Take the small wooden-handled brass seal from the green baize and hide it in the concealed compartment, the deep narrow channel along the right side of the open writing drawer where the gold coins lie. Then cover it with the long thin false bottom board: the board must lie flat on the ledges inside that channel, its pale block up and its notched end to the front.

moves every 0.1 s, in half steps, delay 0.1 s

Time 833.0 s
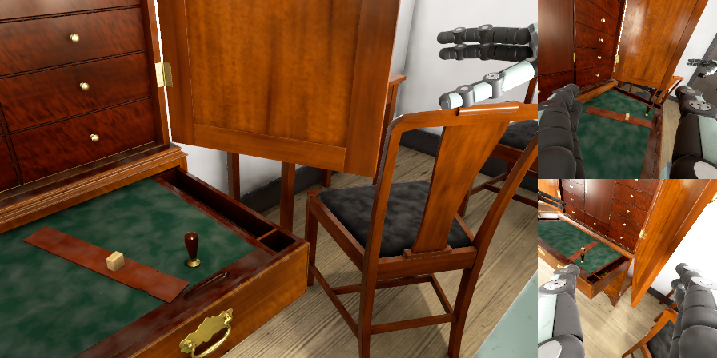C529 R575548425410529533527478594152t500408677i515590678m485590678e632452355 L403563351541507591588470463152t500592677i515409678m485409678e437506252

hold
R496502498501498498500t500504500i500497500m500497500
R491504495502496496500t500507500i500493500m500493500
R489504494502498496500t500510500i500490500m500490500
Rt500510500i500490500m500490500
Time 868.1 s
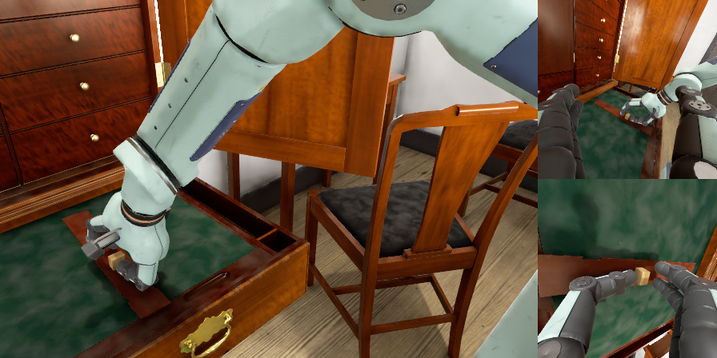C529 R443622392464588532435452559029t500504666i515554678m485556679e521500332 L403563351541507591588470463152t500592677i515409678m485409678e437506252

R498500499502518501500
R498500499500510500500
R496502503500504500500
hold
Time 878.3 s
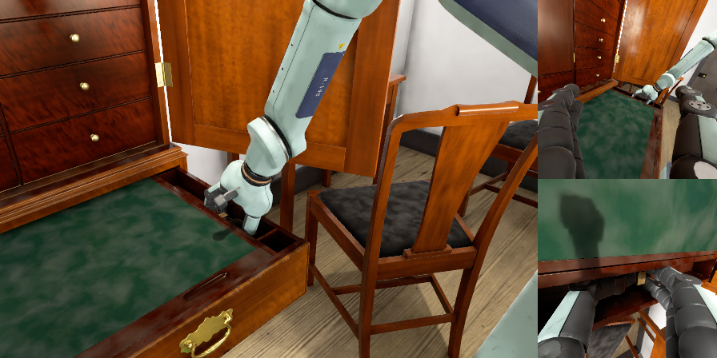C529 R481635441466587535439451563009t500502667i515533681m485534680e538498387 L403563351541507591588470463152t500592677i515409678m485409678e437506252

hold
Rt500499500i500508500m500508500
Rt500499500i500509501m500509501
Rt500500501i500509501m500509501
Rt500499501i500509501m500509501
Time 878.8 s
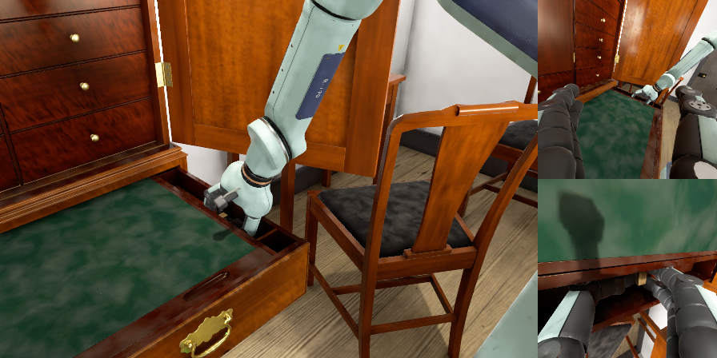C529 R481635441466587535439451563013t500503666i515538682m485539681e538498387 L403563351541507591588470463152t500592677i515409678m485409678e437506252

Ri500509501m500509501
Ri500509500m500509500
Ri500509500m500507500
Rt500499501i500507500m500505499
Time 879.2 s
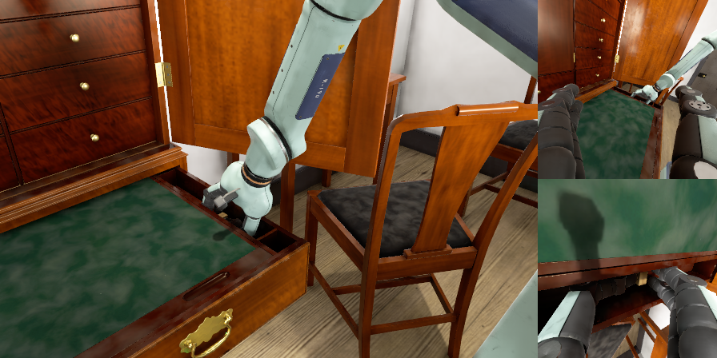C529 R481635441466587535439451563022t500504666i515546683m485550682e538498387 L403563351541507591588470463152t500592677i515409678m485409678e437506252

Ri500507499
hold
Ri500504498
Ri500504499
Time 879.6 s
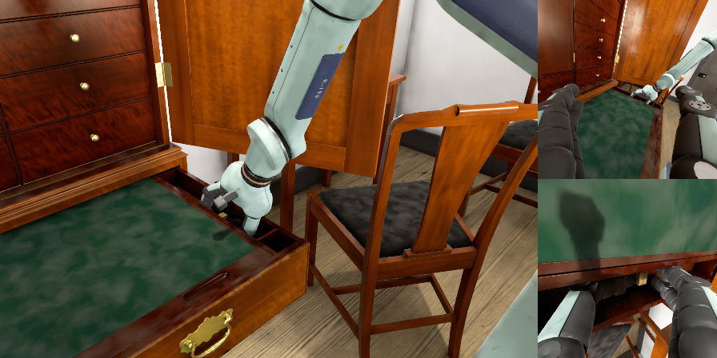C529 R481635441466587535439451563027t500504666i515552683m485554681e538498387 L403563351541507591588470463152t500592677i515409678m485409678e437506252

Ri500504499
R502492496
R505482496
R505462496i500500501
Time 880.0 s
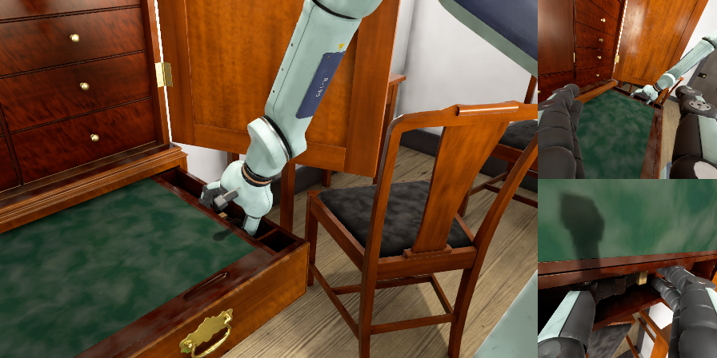C529 R481634441466587535439451563030t500503666i515556681m485555681e538497387 L403563351541507591588470463152t500592677i515409678m485409678e437506252

R504444497i500497501
R505434498i500495502
R514430499502500501500i500496500m500500499
R537428500504500502500i500502499m500502499
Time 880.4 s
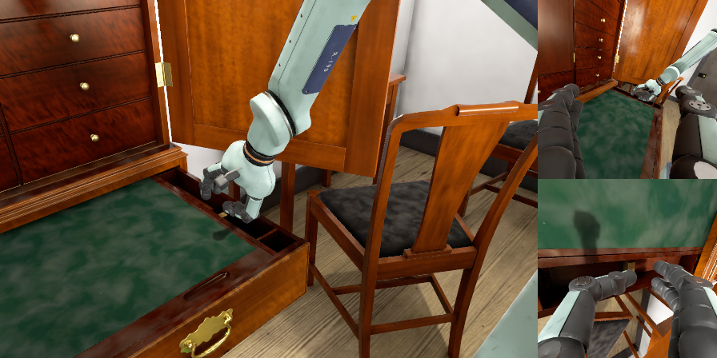C529 R482624440466587535439451562029t500503667i515554682m485555681e542489383 L403563351541507591588470463152t500592677i515409678m485409678e437506252

R556426501504502505500m500503498
R563432502506502506500i500503498
R556440501506500506500i500503498
R545452502504500505500i500503498m500500499
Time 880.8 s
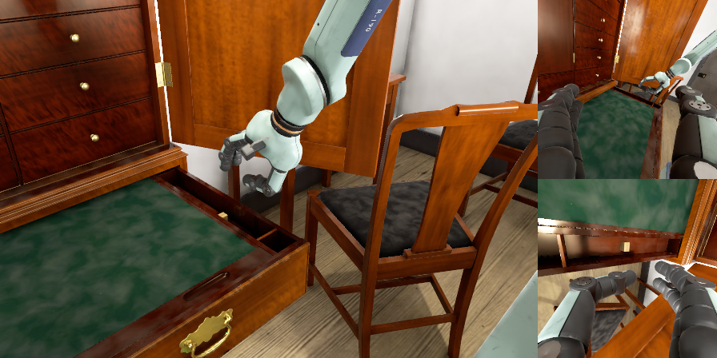C529 R494607440462584539441446561031t500503667i515555681m485557679e554476380 L403563351541507591588470463152t500592677i515409678m485409678e437506252

R538460502504500502500
R529472502504500502500i500500499
R518480501i500499499
R511488501
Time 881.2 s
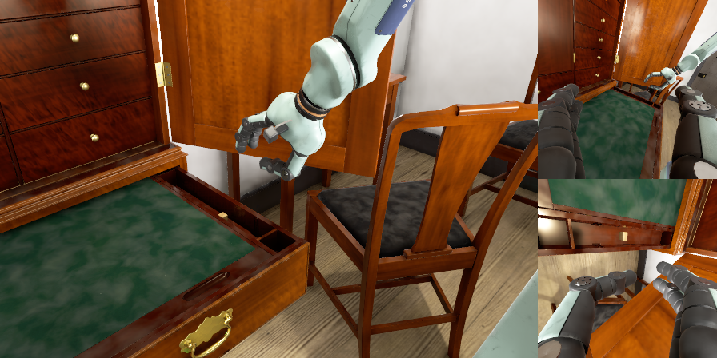C529 R501599441460582541443443559032t500503667i515558679m485557678e565468378 L403563351541507591588470463152t500592677i515409678m485409678e437506252

hold
hold
hold
hold
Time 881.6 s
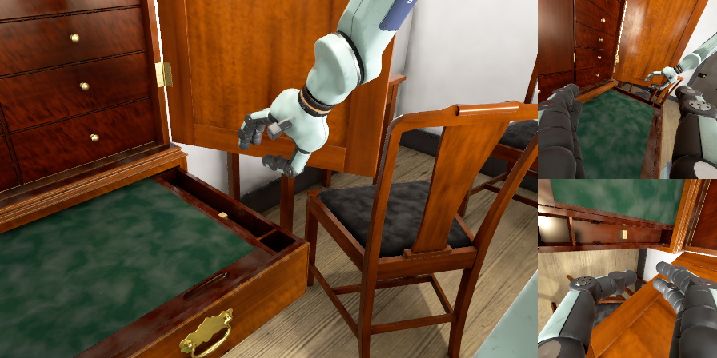C529 R502598441460582541443443559031t500503667i515557678m485557678e566467378 L403563351541507591588470463152t500592677i515409678m485409678e437506252

hold
hold
hold
hold
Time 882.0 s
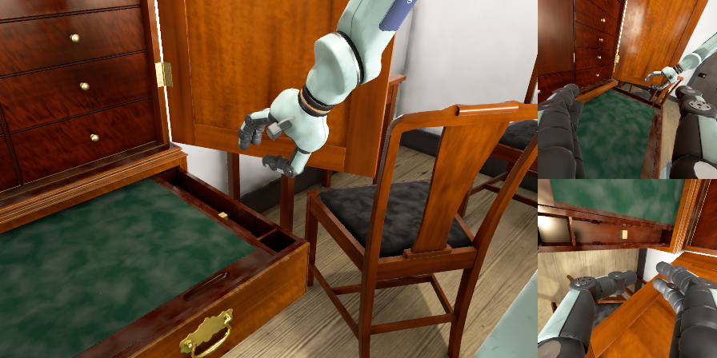C529 R502598441460582541443443559031t500503667i515557678m485557678e566467378 L403563351541507591588470463152t500592677i515409678m485409678e437506252

hold
hold
hold
hold
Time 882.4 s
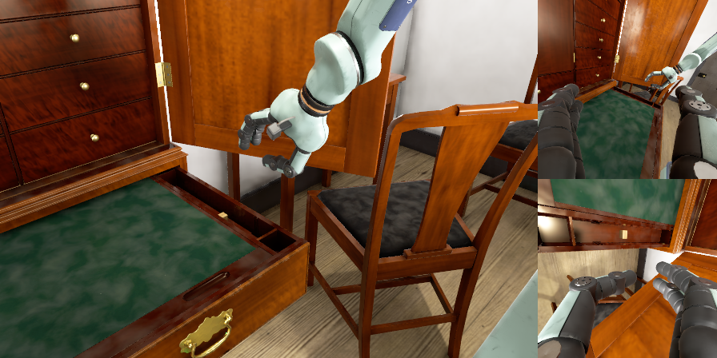C529 R502598441460582541443443559031t500503667i515557678m485557678e566467378 L403563351541507591588470463152t500592677i515409678m485409678e437506252

done
